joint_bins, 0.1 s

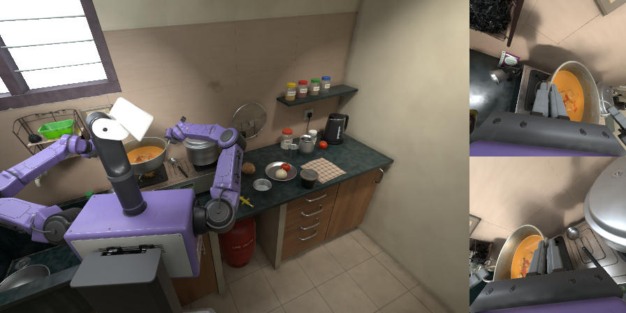R joints 119 16 62 77 91 28 58, 697 51 376, 65 53 -54, 25 -82 -51, 7. L joints 148 77 42 107 77 56 44, 602 370 372, 73 -19 -66, 26 -82 52, 8. Torso joints 818. Base. Camera -432 -299 974, 83 -1 -55, -4 -100 -5

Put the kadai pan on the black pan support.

116 123 137 111 138 133 102 0 123 124 128 124 130 122 131 0 128 128 128 128
